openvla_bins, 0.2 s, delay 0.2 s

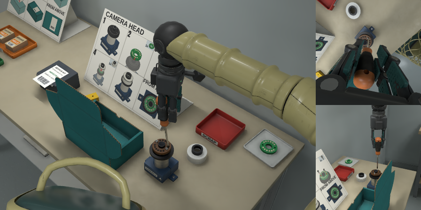R 32 14 1076, 0 72 70, -29 67 -69, 31. Camera 1832, 1 -72 -70

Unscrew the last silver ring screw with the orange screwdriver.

128 129 127 127 193 192 51
